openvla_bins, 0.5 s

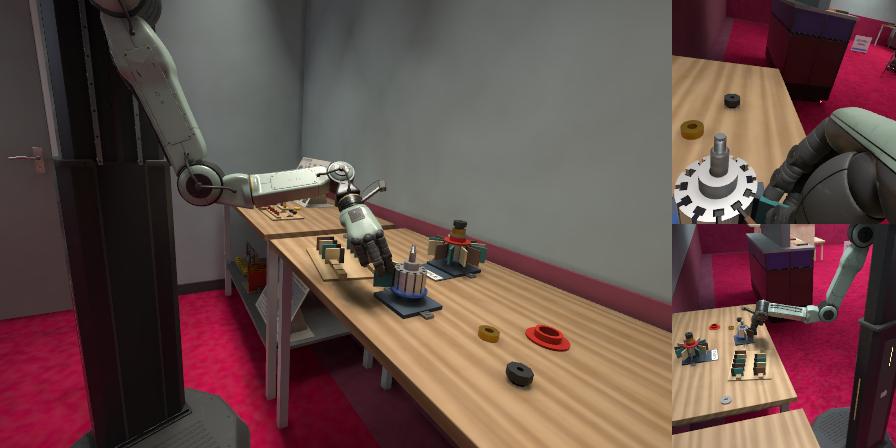R 114 106 769, 35 92 17, 3 18 -98, 0, tips 19 45 148, 31 64 150, 7 65 149, -13 52 67. Base. Camera 372, 6 -97 -24

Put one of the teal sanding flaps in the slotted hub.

128 129 127 128 118 125 0 128 128 128 128 127 127 128 128 128 128 128 128 128 128 128
